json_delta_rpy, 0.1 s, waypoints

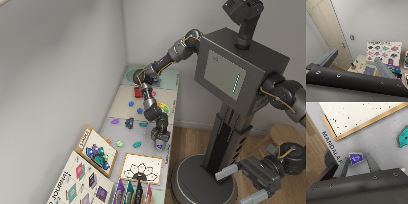R 368 -160 23, 12 9 -99, 57 -82 0, 51. L 533 393 588, 96 -22 -15, -27 -86 -44, 110. Base. Camera 881 507 1199, -41 -60 -69, -82 57 0

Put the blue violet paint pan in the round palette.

{"right": {"position": {"x": 0.9, "y": 0.3, "z": 0.9}, "rotation": {"roll": 0.0, "pitch": 0.0, "yaw": 0.4}, "grip": 0.28}, "left": {"position": {"x": -0.4, "y": 0.0, "z": -0.5}}, "base": {"forward": 0.3, "left": 0.0, "turn_left": 0.0}}
